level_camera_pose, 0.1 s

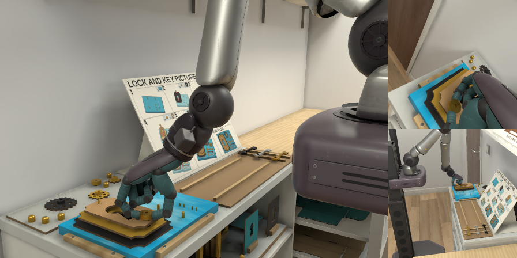R -85 302 608, 0 100 -4, -99 1 15, 9, tips 16 29 107, 18 62 108, 7 45 63, -10 42 56, -22 42 51. Base. Camera 346, 0 22 98, 100 0 0
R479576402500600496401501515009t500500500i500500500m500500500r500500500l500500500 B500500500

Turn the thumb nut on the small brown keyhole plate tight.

R479575403500600500427500568000t502506497i501491496l501500500
